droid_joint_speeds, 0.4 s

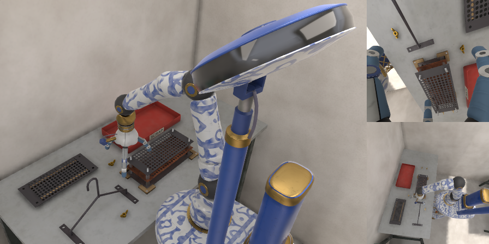R joints 10 14 19 118 -5 49 60, 439 47 172, 0 1 -100, 67 -74 -1, 142, tips 0 -96 138, 83 48 138, -83 48 139. Torso joints 527. Base. Camera -325 688 1130, 49 -62 -61, -75 -66 7

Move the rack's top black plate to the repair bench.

[0.18, 0.16, -0.42, 0.08, 0.07, -0.25, 0.68, 0.00, 0.000, 0.000, -0.003, 0.000, 0.000, 0.000, 0.000, 0.000, 0.000, 0.000, 0.000, 0.000, 0.000]
